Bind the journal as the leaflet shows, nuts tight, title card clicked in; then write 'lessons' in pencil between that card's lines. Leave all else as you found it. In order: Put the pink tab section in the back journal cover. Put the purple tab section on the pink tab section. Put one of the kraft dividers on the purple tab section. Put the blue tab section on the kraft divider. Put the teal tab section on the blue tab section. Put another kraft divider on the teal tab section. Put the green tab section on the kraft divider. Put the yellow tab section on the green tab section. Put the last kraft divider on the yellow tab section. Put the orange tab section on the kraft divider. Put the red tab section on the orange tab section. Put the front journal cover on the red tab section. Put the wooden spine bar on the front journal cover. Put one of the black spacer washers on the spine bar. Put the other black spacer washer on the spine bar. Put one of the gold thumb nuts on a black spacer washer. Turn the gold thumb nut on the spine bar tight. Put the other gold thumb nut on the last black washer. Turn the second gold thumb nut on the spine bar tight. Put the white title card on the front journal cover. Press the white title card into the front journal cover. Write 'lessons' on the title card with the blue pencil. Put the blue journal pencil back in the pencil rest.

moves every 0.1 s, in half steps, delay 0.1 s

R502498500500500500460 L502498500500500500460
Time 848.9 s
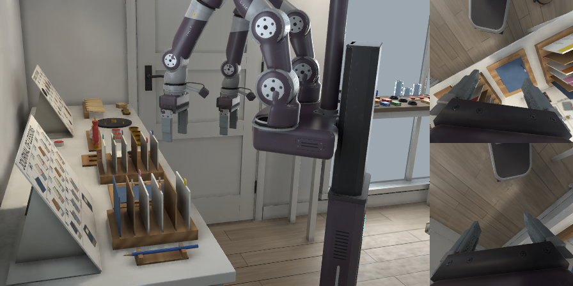C517 R517613667501600500464500407094e539489662 L474597589500600500465500406094e512483576

R502488500500500500460 L512496505502494498460
R502474498500500500460 L525494515507486495460
R504460498500500500460 L542490524513474489460
R504450500500500500468 L559486536520464484461
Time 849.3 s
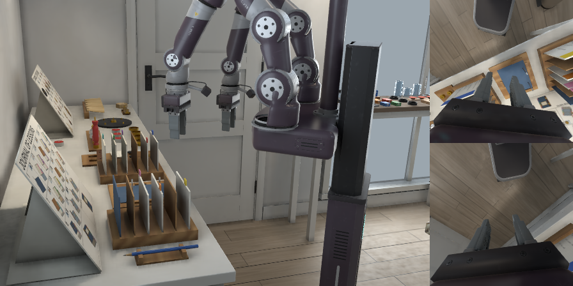C517 R517609667501600500464500407034e541487661 L477597591503600503472504404025e514483576

R502448500 L570484543524456480500
R500448498 L575482548525454476500
R502446498 L576484546527450477500
R502446500 L576488540527450477500
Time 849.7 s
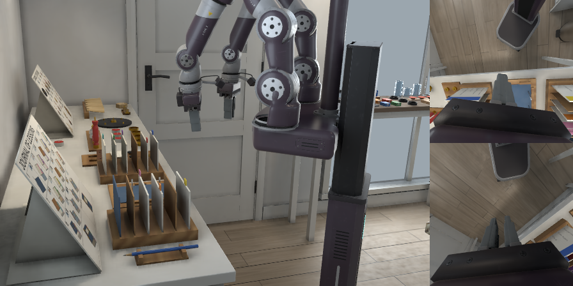C517 R517598667500600500464500407017e550481659 L491593600513597522505521402000e519480574

R502446500 L576496526527452477500
R502448498 L573506510526454479500
R502452498 L561512498522460482500
R500458500 L545512493516472486500
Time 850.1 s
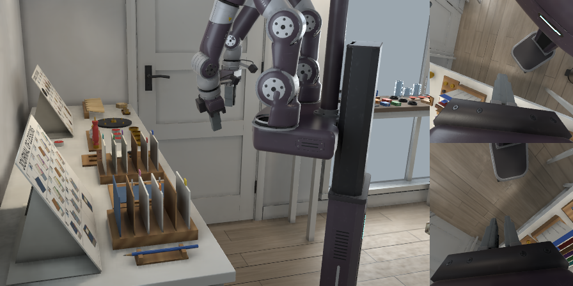C517 R517587667500600500464500407017e560477657 L507594604516588544542534416000e525480571

R500470500 L529508495509482491500
L512504497
hold
R500500502
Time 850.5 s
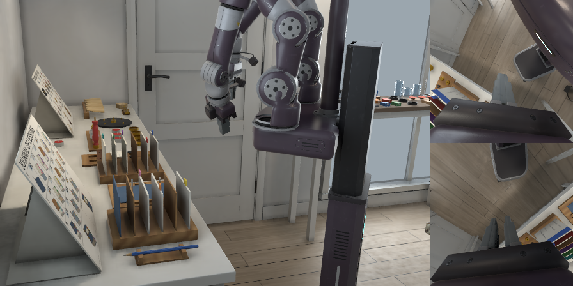C517 R517582667501600500464500407017e565475656 L512595603516585550553536423000e526482568

hold
B501500504
B503500513
B505499525
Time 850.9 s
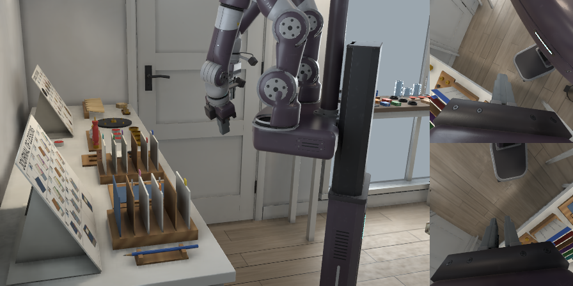C517 R516582667501600500464500407017e564475656 L511595603515585550554536424000e526482568

B507499538
B510499550
B512499559
B513499566
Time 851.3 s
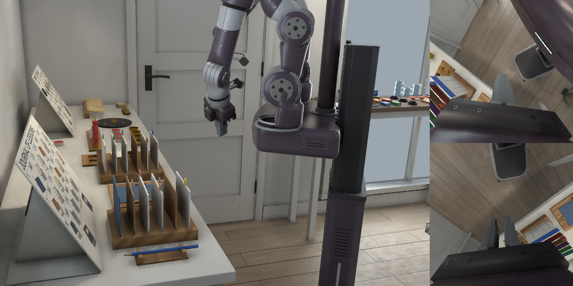C517 R506582661501600500476500403017e556475655 L509595597509585552562536431000e528482564

B515500573
B516500577
B516499579
B515499578
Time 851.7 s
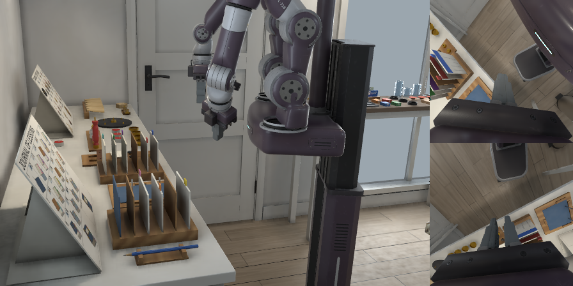C517 R489582646501600500498500400017e540475652 L506595584498585553576536446000e531482557

B514499573
B513499568
B512499560
B511499552
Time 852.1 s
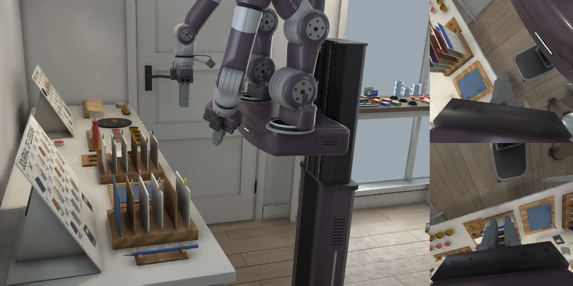C517 R476582629501600501519500402017e524475645 L506595572486585551586536463000e536482551

B508499540
B506500529
B503500516
R504498500
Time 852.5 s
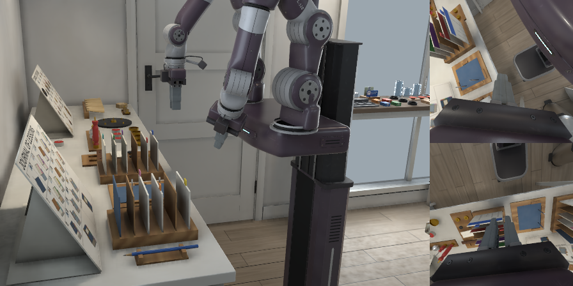C517 R471582619501600501530500405017e516475640 L506595565481585549589536473000e540482547

hold
hold
hold
hold
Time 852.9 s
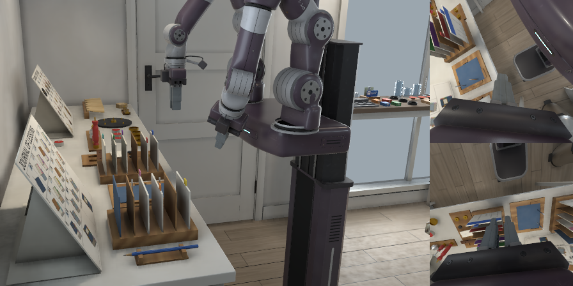C517 R471582619500600501530500405017e515475639 L507595565481585549589536473000e540482547

R500500500 L500500500
R502510500e500510500 L502510500e500510500
R502526500e500528500 L502526500e500528500
R502540500e500540500 L500540500e500540500
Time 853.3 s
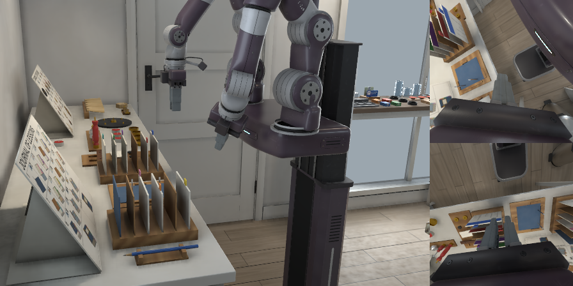C517 R471584618501600501530500405017e515476639 L507597565481585549589536473000e540482547

R500544500e498544500 L500546500e498546500
R500542500e500544500 L500544500e500544500
R500532502e504538502 L502532500e506536503
R502516502e504522502 L502514502
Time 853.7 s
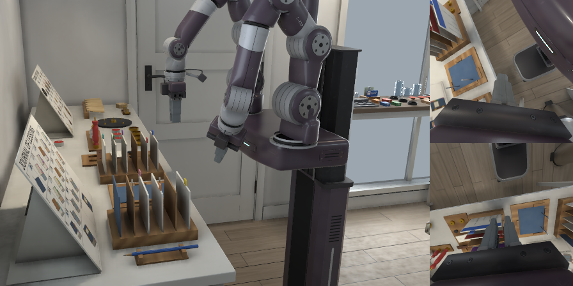C517 R471593618501600501530500405017e515485639 L507607565481585549589536473000e540492547

hold
hold
R500500500
hold
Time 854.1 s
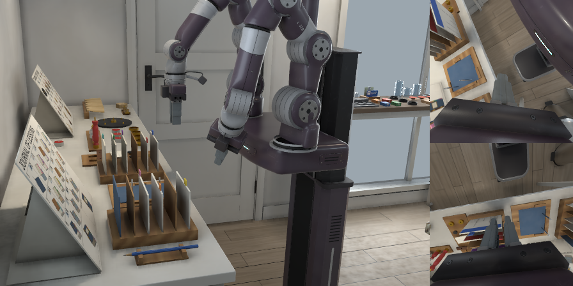C517 R471594619501600501530500405017e516487639 L507608565481585549589536473000e541494548

hold
R496500502500500502500
R483500504503496506500
R463500506507492515500
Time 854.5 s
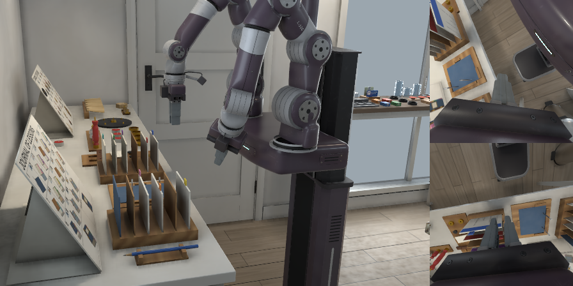C517 R470594619500600501530501405017e515487639 L507608565481585549589536473000e540494547

R439500508508488523500
R417498503509484531500
R404494496508478539500
R393488481504470543500
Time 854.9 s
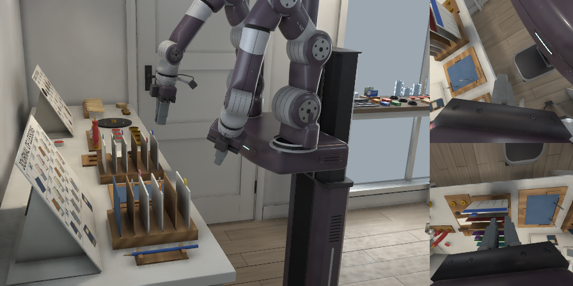C517 R456594620482598506539513409017e512488638 L507608565481585549589536473000e540494547

R387482464501464544500
R393480445497458544500
R404478422492450541500e470514483
R424480400486442535500e466514482
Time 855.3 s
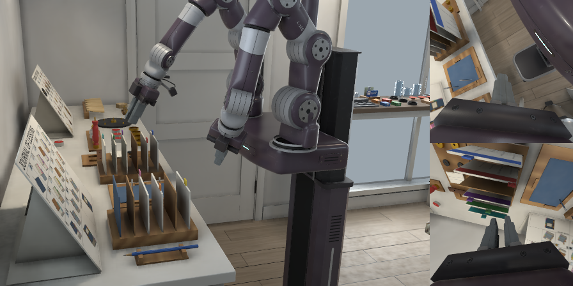C517 R432592611452588497556528422017e506491635 L507608565481585549589536473000e541494547

R450480378481436526500
R479482355476428516500e466522478
R511480338471422505500e462524474
R550482330469416493500e459524468 Le500500500
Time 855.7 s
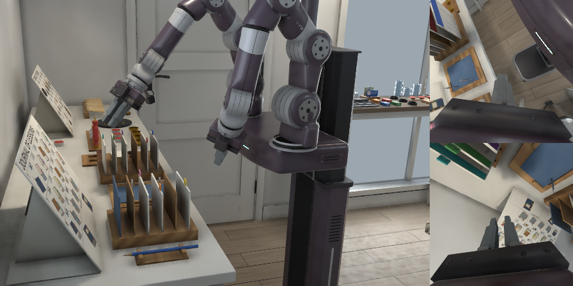C517 R423589584450577460583530452017e498495630 L507608565481585549589536473000e540494547

R580482349474418483500e463526468
R595486379480424476500
R597492418489434473500
R586496449495446475500
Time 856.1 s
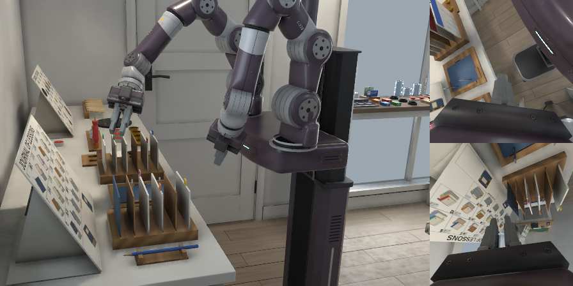C517 R438586554491572431599513500017e490500623 L507608565481585549589536473000e540494547

R569498471498458480500
R548500487501470486500
R529498495501482492500
R514498499
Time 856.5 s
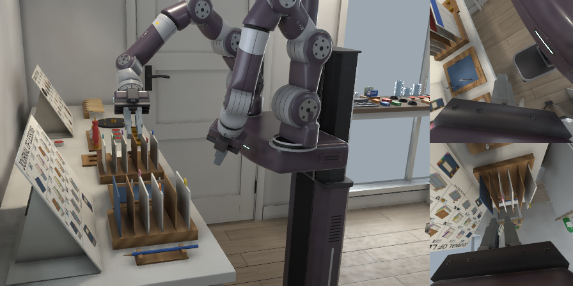C517 R450587548518571432596501527017e487503618 L507608565481585549589536473000e540494547

hold
hold
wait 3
R502496502
hold
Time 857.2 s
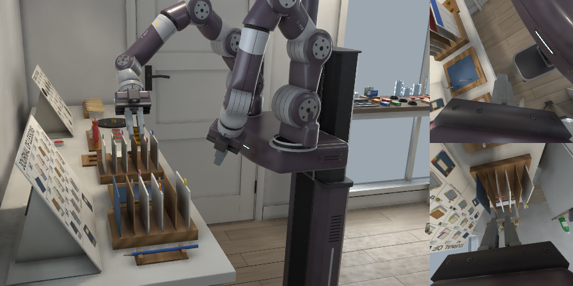C517 R451587548520571432596500529017e486504618 L507608565481585549589536473000e540494547

hold
R504502502
R504518502
R502540502
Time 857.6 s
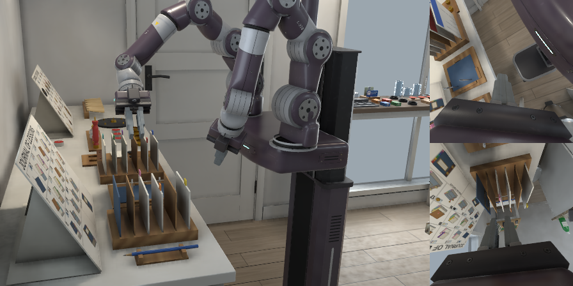C517 R451587548520571432596500529017e486504618 L507608565481585549589536473000e540494547

R502564500
R502574500
R502570502
R502552502
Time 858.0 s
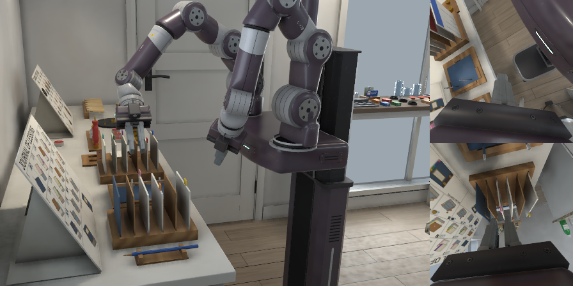C517 R451599548521571432596500529017e482510615 L507608565481585549589536473000e540494547

R504528502
hold
R502500502500500500500
R502498502
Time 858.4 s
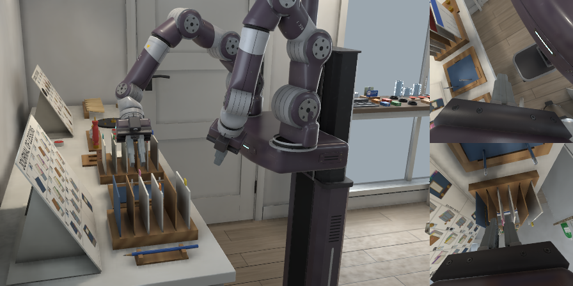C517 R452606548520571432596500529017e479514613 L507608565481585549589536473000e540494547

hold
hold
R505508490
R508518479
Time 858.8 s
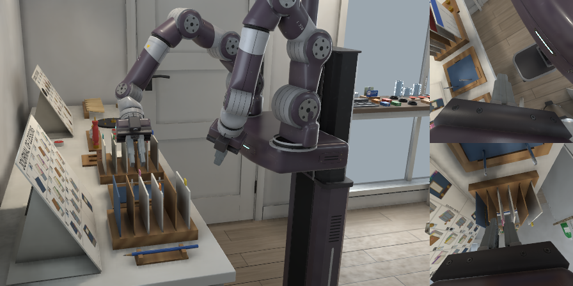C517 R452606548521571432596500529017e479514613 L507608565481585549589536473000e540494547

R511526471
R511528469
R511528473
R510524479
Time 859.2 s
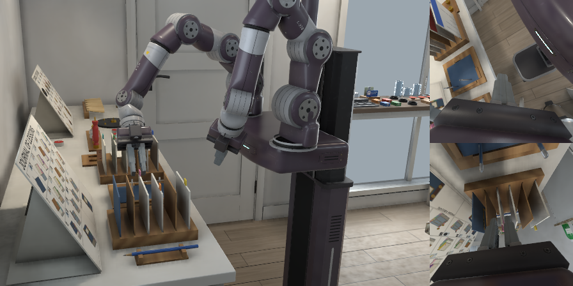C517 R453612542521571433596500529017e478518609 L507608565481585549589536473000e540494547

R507512489
R504502496500500500483
hold
hold
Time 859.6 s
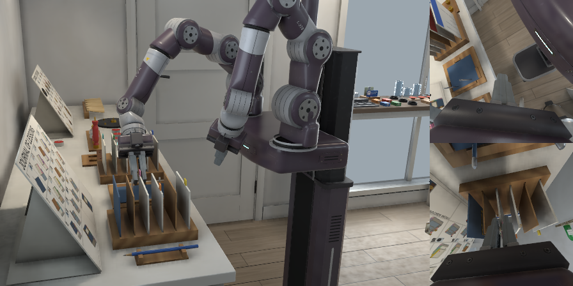C517 R454615539521571433596500529003e478521606 L507608565481585549589536473000e540494547

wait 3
R502494502
R502476502
R502454502
R502438502
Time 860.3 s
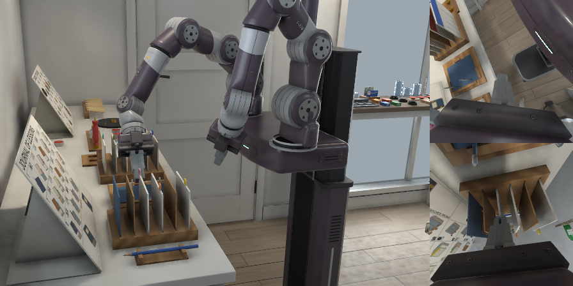C517 R454613539521571433596500529003e479520607 L507608565481585549589536473000e540494547

R502424504
R499410506498500498500
R497398512497504494500
R489396529490516481500
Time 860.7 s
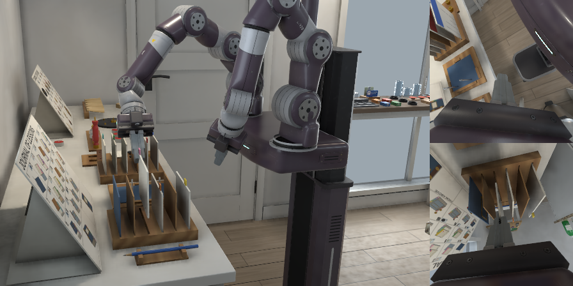C517 R454598540520571432596500529003e483511611 L507608565481585549589536473000e540494547

R481404546483526468500
R476422558478534458500
R478448560476536455500
R490472559475538453500
